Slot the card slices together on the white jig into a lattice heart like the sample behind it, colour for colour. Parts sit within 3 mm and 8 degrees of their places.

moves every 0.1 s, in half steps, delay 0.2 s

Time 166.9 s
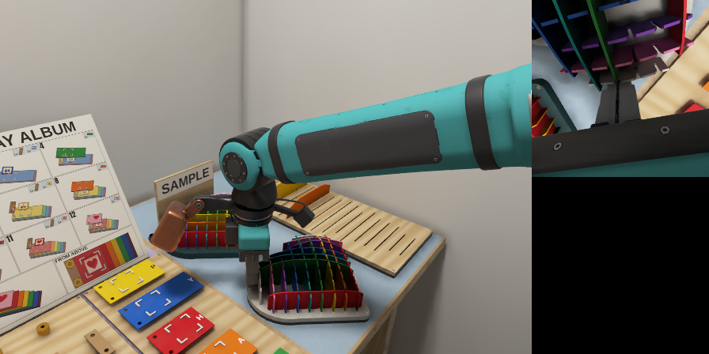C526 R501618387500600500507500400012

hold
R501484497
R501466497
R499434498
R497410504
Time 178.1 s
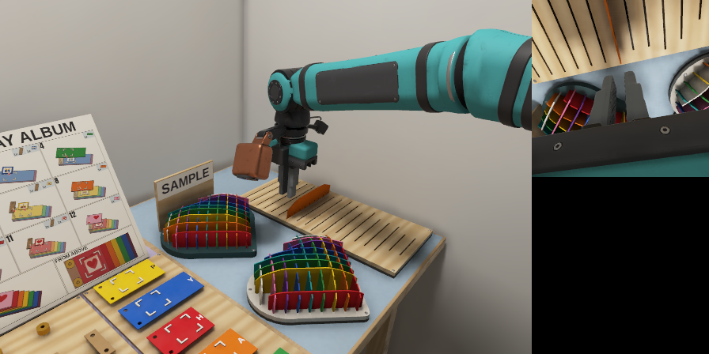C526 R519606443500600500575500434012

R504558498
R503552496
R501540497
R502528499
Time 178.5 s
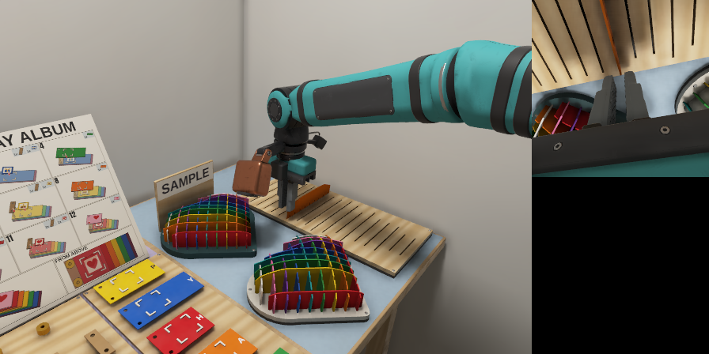C526 R519616443500600500575500434012

R502516499
hold
hold
hold
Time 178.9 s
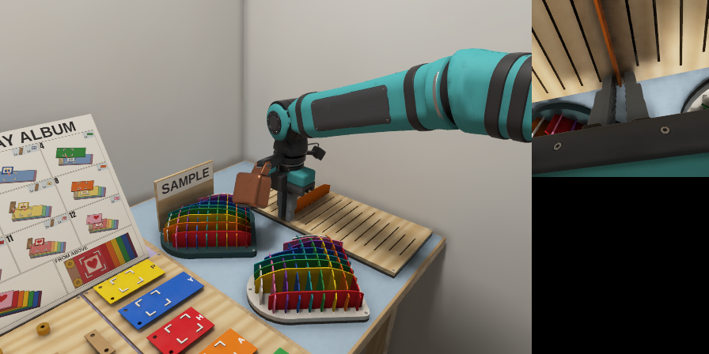C526 R519620444500600500575500434012

R502496499502500499488
hold
hold
hold
hold
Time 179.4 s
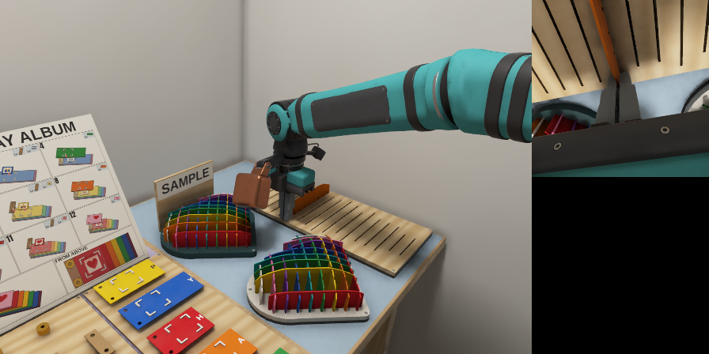C526 R519620444501600501575500434001

hold
R501484497
R501470497
R501440497
R503416496
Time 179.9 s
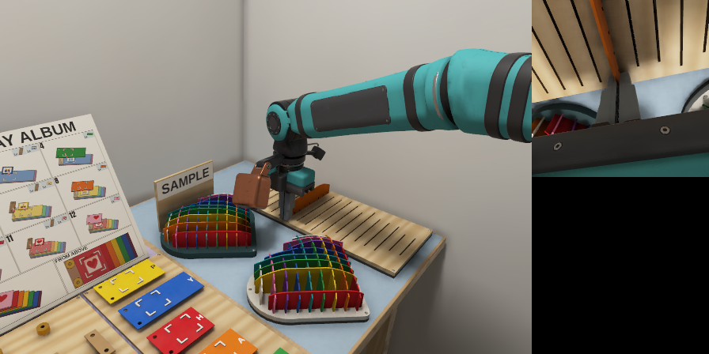C526 R519619444501600501575500434001

R500394487500504500500
R495392469500510500500
R483420434500522500500
R476454402500532500500
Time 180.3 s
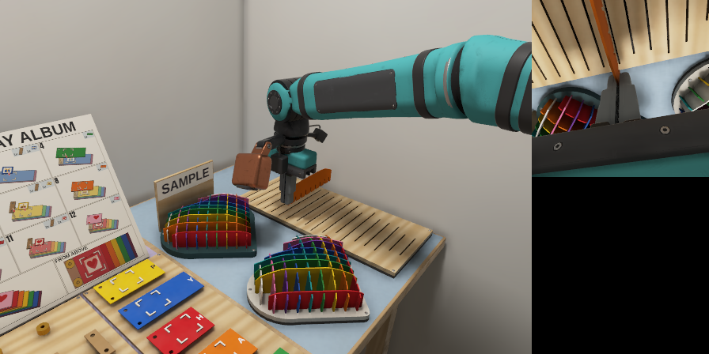C526 R518604442500600501575500433001

R471484380500538500500
R471494375500542500500
R471500375498542501500
R470500374498542501500
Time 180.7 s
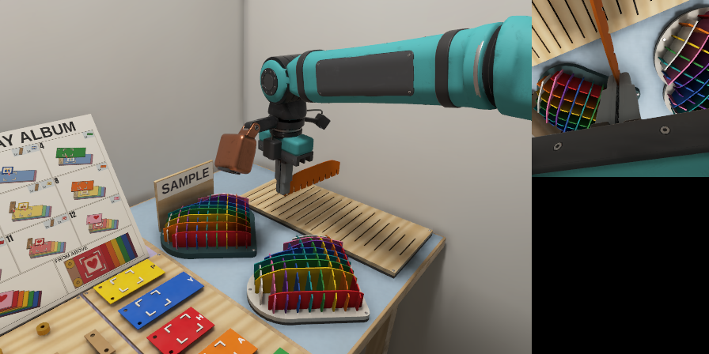C526 R514596426501600501560500420001

R470500374498542501500
R470498374500542500500
R470500374500542500500
R469502376500540500500
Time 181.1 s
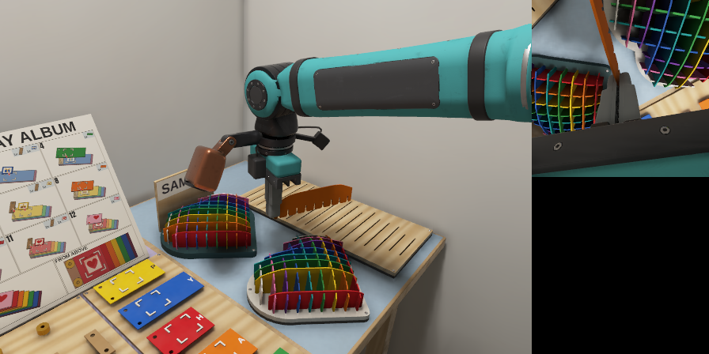C526 R508597404501600500537500407001

R473514388498536501500
R478528407498530501500
R487536441498520501500
R496534471
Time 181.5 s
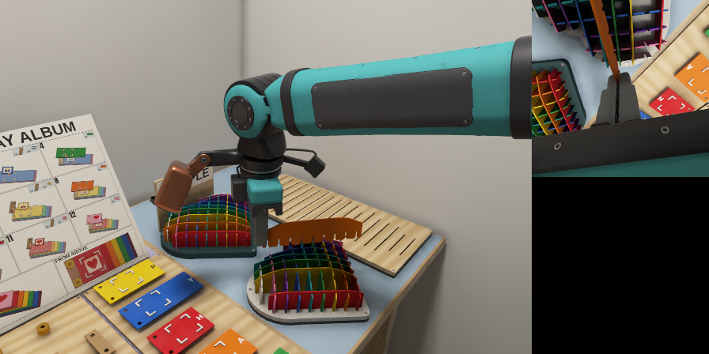C526 R503599383502600500514500401001

R500520491
R501508497
hold
hold
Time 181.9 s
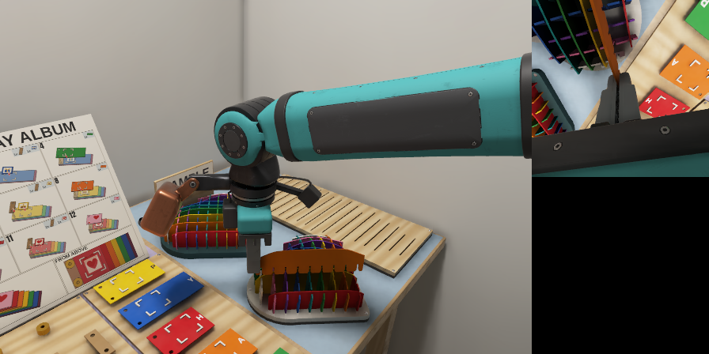C526 R501604377502600500507500400001

R504508498501500502500
R504522498502502504500
R504540498
R504550498
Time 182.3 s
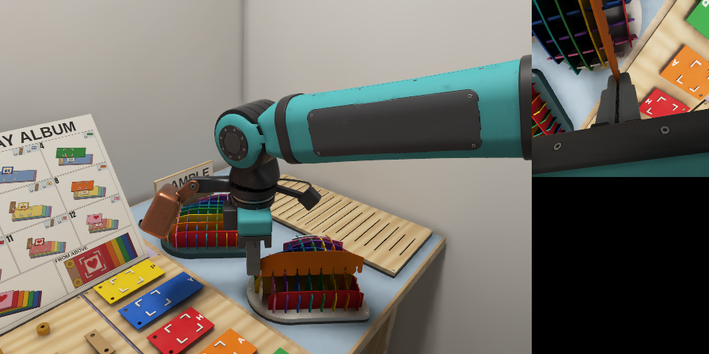C526 R502606377501600500507500400001

R502548499
R501540497
R501528497
R501522497
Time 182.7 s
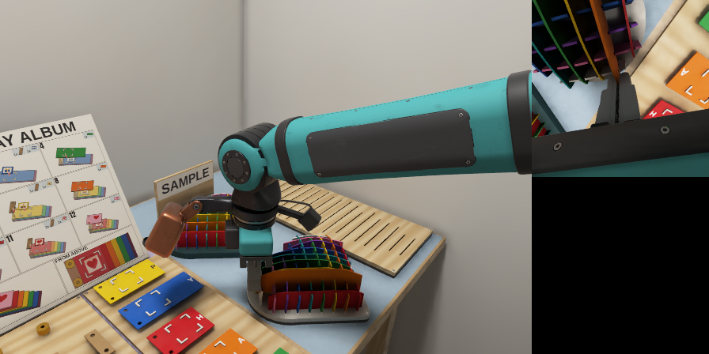C526 R502615377500600500506500400001

R502514499
hold
hold
hold
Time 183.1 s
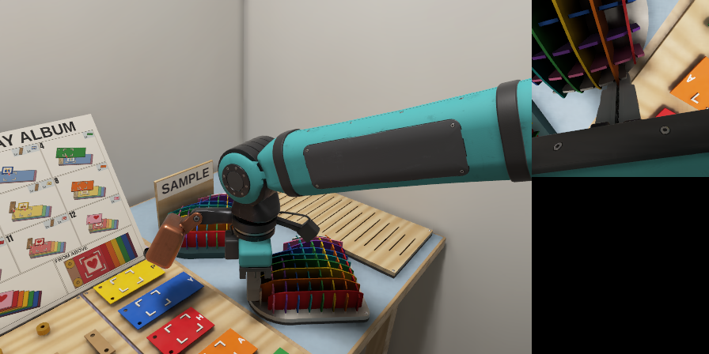C526 R502618377500600500507500400001

R501498497500500500511
hold
hold
hold
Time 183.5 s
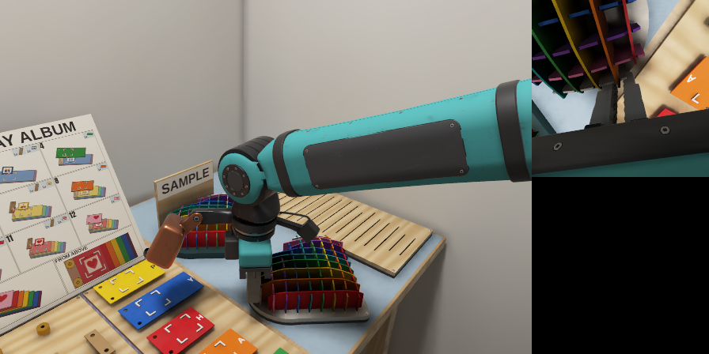C526 R501618377500600500507500400012

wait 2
R502486499
R502472499
R499444498
R499422498
R500396500
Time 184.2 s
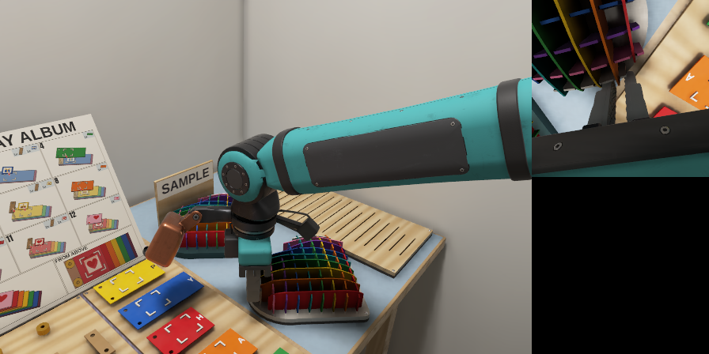C526 R501615377500600500507500400012

R508386503500500500540
R535396515500500500540
R565418529500500500540
R592440542500500500540
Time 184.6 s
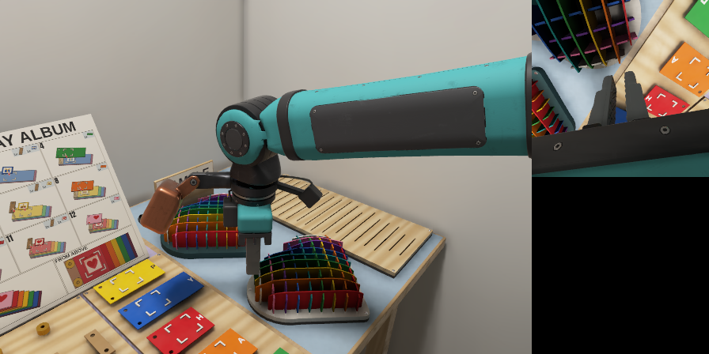C526 R502598378500600500507500400025

R604454547500500500540
R608462550500500500535
R607464548
R600466544
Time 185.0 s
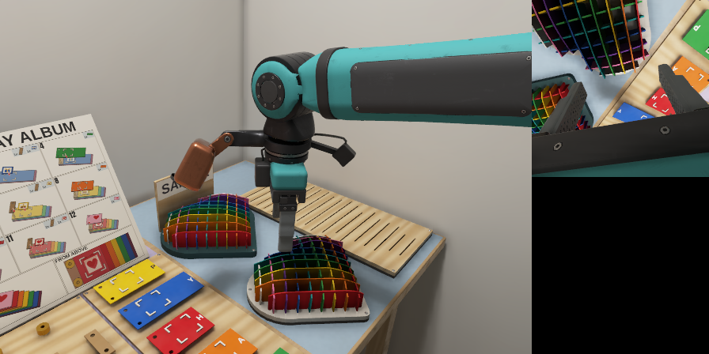C526 R517587385499600500507500400104

R590470538
R569478529
R547484520
hold
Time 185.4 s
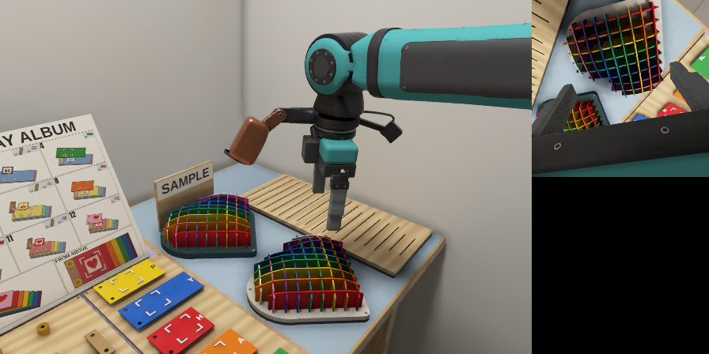C526 R534582393499600500507500400110

R511496503
hold
hold
hold
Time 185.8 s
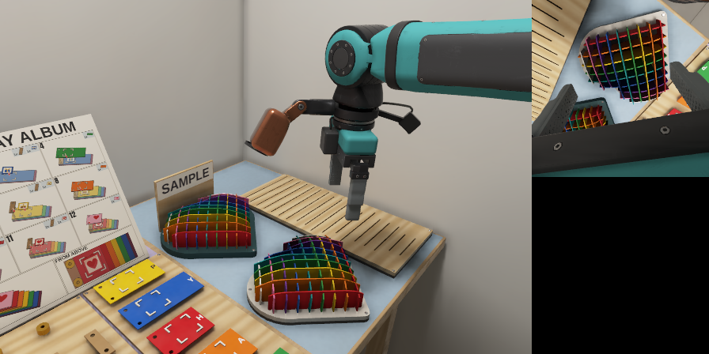C526 R538580395500600500507500400110

hold
hold
hold
hold
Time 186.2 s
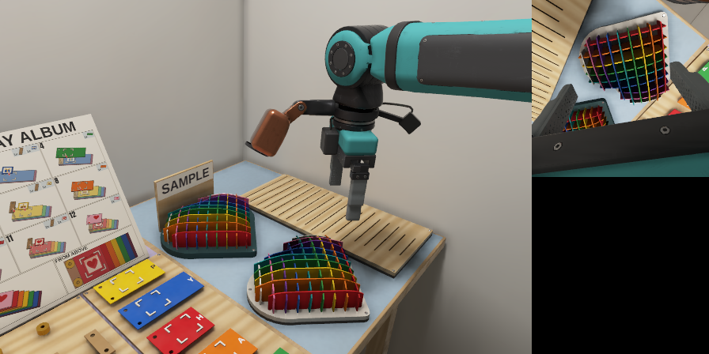C526 R538581395500600500507500400110

hold
hold
hold
hold
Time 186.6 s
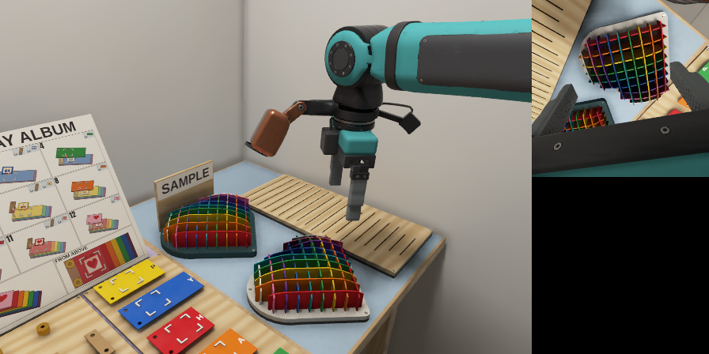C526 R538581395500600500507500400110

done
